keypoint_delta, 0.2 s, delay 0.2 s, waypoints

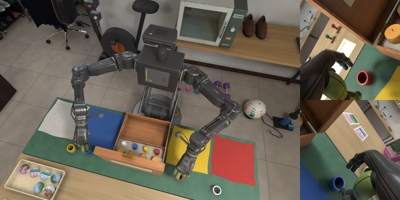R -347 1006 341, -11 99 -9, 11 -8 -99, 49, tips 15 15 125, 23 78 125, 6 79 125, -10 40 66, -21 39 59. L 182 1007 200, 11 98 -14, 63 4 77, 62, tips 15 -8 124, 23 -85 126, 6 -86 125, -10 -41 66, -21 -39 60. Base. Camera 1864, 1 84 54, 100 -1 0

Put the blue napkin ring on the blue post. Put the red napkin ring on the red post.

R490516492480498503495500496t500499500i500501500m500500500r500500500l501500499 L495511490502501503497500496t500500500i500500500m500500500l500500500 B500500500
